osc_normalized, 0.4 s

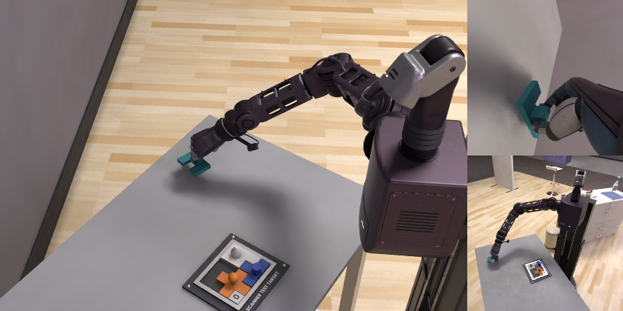R 516 -424 63, 40 -37 -84, 71 70 3, 7, tips 13 26 104, 13 53 105, 6 38 53, -8 35 47, -18 35 43. Base. Camera 280 820 1282, 8 -72 -69, -99 -10 -1

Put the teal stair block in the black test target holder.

[-0.001, 0.259, 0.015, 0.034, -0.009, 0.408, 1.00, 0.000, 0.000, 0.000, 0.000, 0.000, 0.000, 0.000, 0.000, 0.000, 0.000, 0.000, 0.000, 0.000, 0.000, 0.000, 0.000, 0.000, 0.000]
